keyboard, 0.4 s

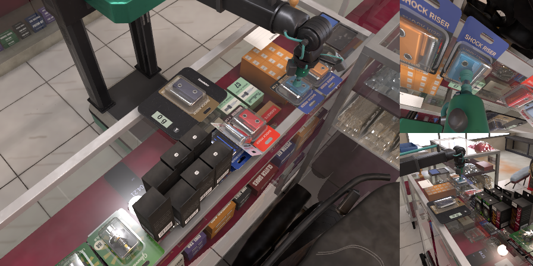R 278 794 666, 0 100 0, -3 0 -100, 0. Camera 820, 0 85 53, 100 1 0

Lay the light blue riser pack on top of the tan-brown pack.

> a3 r41 s1
